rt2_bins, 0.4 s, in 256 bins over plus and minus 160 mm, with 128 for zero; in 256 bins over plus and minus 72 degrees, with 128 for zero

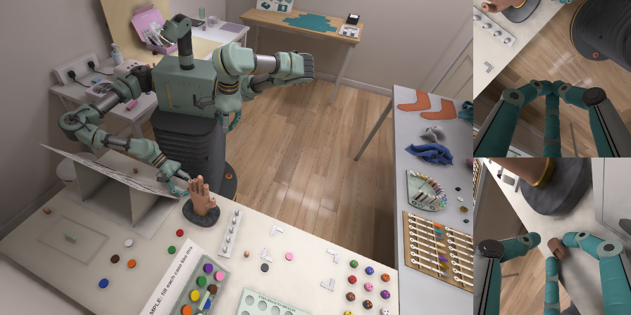R 443 113 21, 24 78 -57, -17 -55 -82, 32, tips 0 -25 146, 21 12 146, -21 12 146. L 375 251 321, -1 0 -100, -46 -89 0, 0, tips 0 8 147, 6 -4 147, -7 -3 147. Base. Camera 987 356 844, -68 -7 -73, -16 99 6

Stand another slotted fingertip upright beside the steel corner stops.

0 128 128 128 128 128 128 212 128 131 128 126 126 128 132 126 128 128 128 128 128 128 128 254 128 128 128 128 128 128 128 128 128 128 128 128
